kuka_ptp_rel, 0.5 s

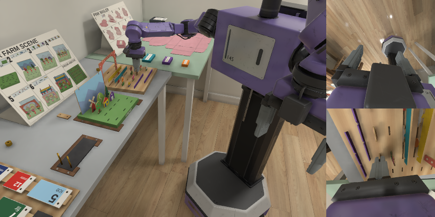R joints 131 121 52 117 30 121 -84, 318 -525 56, 0 0 -100, 69 -72 0, 3. L joints 161 -15 -32 100 49 -87 -10, 460 365 306, 0 0 -100, 0 -100 0, 94. Torso joints 710. Base. Camera 800 476 595, -44 -67 -59, -84 55 0

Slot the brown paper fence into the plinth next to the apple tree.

R: PTP_REL {A1 12.13, A2 -20.44, A3 -14.18, A4 -3.01, A5 14.06, A6 -5.90, A7 20.81}
R: GRIP(0.0)
L: PTP_REL {A1 -0.03, A2 0.01, A3 0.01, A4 -0.05, A5 0.01, A6 -0.02, A7 0.03}
